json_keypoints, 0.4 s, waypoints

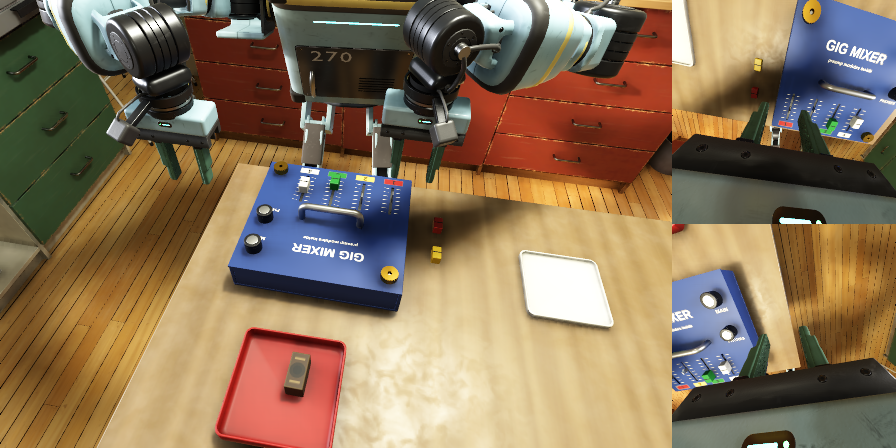R 542 -248 976, 1 -1 -100, -12 -99 1, 42. L 537 97 998, 0 0 -100, -13 -99 0, 42. Base. Camera 1014 -5 1420, -65 -2 -76, -5 100 2
{"right": {"points": [541.1, -247.0, 1096.1, 545.9, -217.4, 975.9, 538.5, -279.0, 976.4]}, "left": {"points": [537.0, 96.7, 1117.5, 532.5, 66.1, 997.5, 540.7, 127.6, 997.6]}, "base": [0.0, 0.0, 0.000]}

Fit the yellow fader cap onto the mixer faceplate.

{"right": {"points": [541.1, -247.0, 1096.2, 545.9, -217.4, 976.0, 538.5, -279.0, 976.5]}, "left": {"points": [574.9, 159.5, 997.3, 570.0, 128.0, 877.5, 577.7, 189.6, 877.1]}, "base": [0.1, 0.0, 0.000]}
